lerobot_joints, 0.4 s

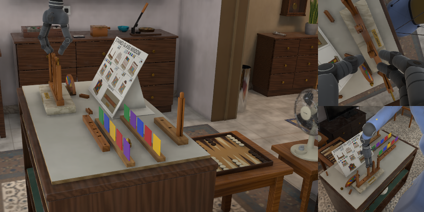R joints 122 24 -111 125 -66 24 39, 565 -22 253, -7 1 -100, -87 49 7, 28, tips 0 -26 177, 15 25 178, -15 24 178. Torso joints 686. Base. Camera 349 -1748 610, 36 87 -34, 93 -37 4
{"j1.pos": 122.2, "j2.pos": 24.2, "j3.pos": -110.6, "j4.pos": 125.3, "j5.pos": -66.4, "j6.pos": 23.5, "j7.pos": 39.4, "grip.pos": 18, "thumb_x.pos": 0.0, "thumb_y.pos": -26.0, "thumb_z.pos": 176.7, "index_x.pos": 15.2, "index_y.pos": 24.9, "index_z.pos": 177.8, "middle_x.pos": -15.2, "middle_y.pos": 24.1, "middle_z.pos": 178.3, "t1.pos": 686.4, "forward.pos": 0.0, "left.pos": 0.0, "turn_left.pos": 0.0}

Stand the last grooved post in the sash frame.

{"j1.pos": 125.0, "j2.pos": 30.2, "j3.pos": -114.6, "j4.pos": 121.4, "j5.pos": -69.2, "j6.pos": 26.5, "j7.pos": 28.0, "grip.pos": 18, "thumb_x.pos": 0.0, "thumb_y.pos": -26.5, "thumb_z.pos": 176.7, "index_x.pos": 15.2, "index_y.pos": 25.0, "index_z.pos": 177.7, "middle_x.pos": -15.2, "middle_y.pos": 24.3, "middle_z.pos": 178.3, "t1.pos": 687.4, "forward.pos": 0.0, "left.pos": 0.0, "turn_left.pos": 0.0}
